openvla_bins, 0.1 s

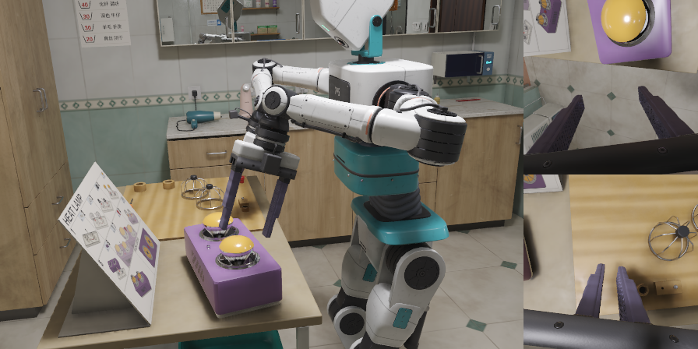R -84 19 1552, -38 88 27, 7 -26 96, 19. L -32 106 1005, -27 96 12, 90 21 37, 85. Base. Camera 625, -4 -95 -30

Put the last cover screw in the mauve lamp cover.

133 130 145 130 141 130 39 128 128 128 128 128 128 169 128 128 128
